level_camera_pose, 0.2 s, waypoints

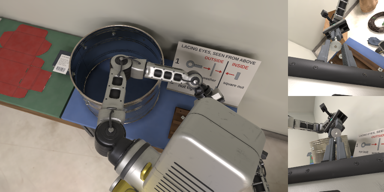R 367 902 243, -60 -50 63, 72 0 69, 6. L 327 864 283, 60 50 -63, -77 56 -29, 30. Base. Camera 1117, 1 91 41, 100 -1 0
R592725311440450563572500569006 L582716321560550437423556471030 B500500500

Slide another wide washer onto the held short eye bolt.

R592725311440450563572500569000 L585719317559551438422556472001
